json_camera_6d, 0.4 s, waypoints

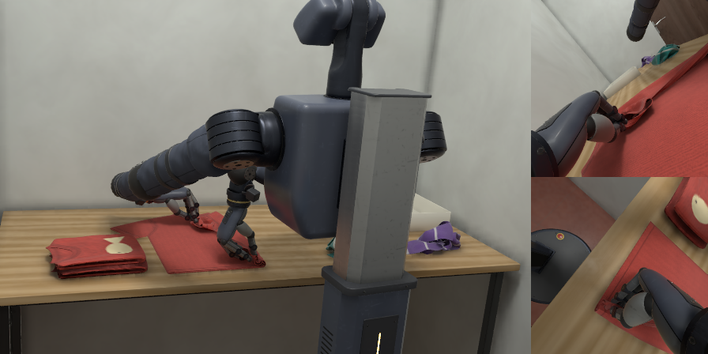R -45 201 1604, 48 79 38, -82 56 -13, 0, tips 16 31 124, 21 46 124, 4 46 125, -12 47 122, -28 49 109. L -211 122 1855, 48 79 39, -82 56 -13, 0, tips 13 -45 123, 22 -50 126, 4 -50 127, -12 -47 122, -27 -49 109. Base. Camera 610, 7 -97 -24
{"right": {"position": [-0.045, 0.201, 1.604], "rotation": [0.312, 0.252, -0.916, -0.821, 0.557, -0.126], "gripper": 0.000, "thumb": [0.016, 0.031, 0.124], "index": [0.021, 0.046, 0.124], "middle": [0.004, 0.046, 0.125], "ring": [-0.012, 0.047, 0.122], "little": [-0.028, 0.049, 0.109]}, "left": {"position": [-0.211, 0.122, 1.855], "rotation": [0.318, 0.255, -0.913, -0.817, 0.563, -0.127], "gripper": 0.000, "thumb": [0.013, -0.045, 0.123], "index": [0.022, -0.050, 0.126], "middle": [0.004, -0.050, 0.127], "ring": [-0.012, -0.047, 0.122], "little": [-0.027, -0.049, 0.109]}, "base": [0.000, 0.000, 0.000]}

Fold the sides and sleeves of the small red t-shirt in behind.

{"right": {"position": [-0.048, 0.198, 1.602], "rotation": [0.312, 0.252, -0.916, -0.821, 0.557, -0.126], "gripper": 0.023, "thumb": [0.015, 0.024, 0.124], "index": [0.021, 0.068, 0.126], "middle": [0.004, 0.066, 0.126], "ring": [-0.014, 0.069, 0.123], "little": [-0.029, 0.070, 0.110]}, "left": {"position": [-0.215, 0.122, 1.854], "rotation": [0.318, 0.254, -0.913, -0.817, 0.562, -0.128], "gripper": 0.009, "thumb": [0.016, -0.030, 0.124], "index": [0.021, -0.066, 0.126], "middle": [0.004, -0.066, 0.126], "ring": [-0.014, -0.069, 0.123], "little": [-0.029, -0.068, 0.110]}, "base": [0.000, 0.000, 0.000]}
